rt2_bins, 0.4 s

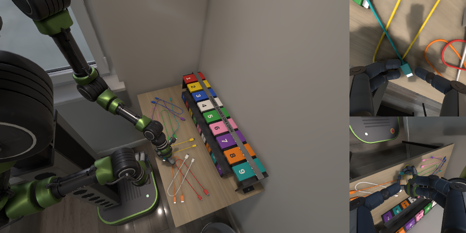R 230 -156 176, 24 53 -81, 0 84 54, 25, tips 0 -22 130, 12 21 130, -12 21 130. L 333 -91 3, 0 0 -100, 43 -90 0, 25, tips 0 21 129, 12 -21 131, -12 -20 131. Base. Camera 260 -436 910, 20 54 -82, 95 -33 1

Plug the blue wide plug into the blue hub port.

0 128 128 128 128 128 128 203 128 128 128 128 128 128 128 128 128 128 129 140 128 128 128 203 128 128 128 128 128 128 128 128 128 128 128 128
